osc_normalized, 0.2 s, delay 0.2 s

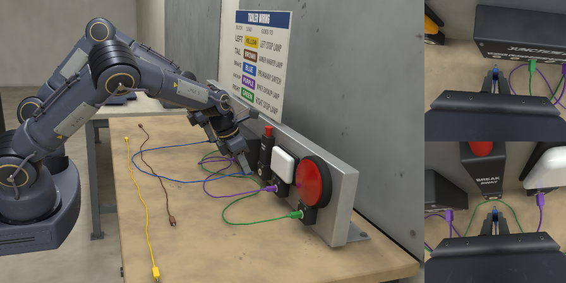R 655 -179 63, 46 0 -89, 0 -100 0, 12. L 636 111 62, 46 0 -89, 0 -100 0, 12. Base. Camera 261 -1113 496, 28 90 -33, 96 -28 4

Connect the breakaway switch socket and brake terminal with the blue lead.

[-0.003, 0.002, 0.003, 0.000, 0.000, 0.000, 1.00, 0.000, 0.004, 0.000, 0.000, 0.000, 0.000, 1.00, 0.000, 0.000, 0.000]
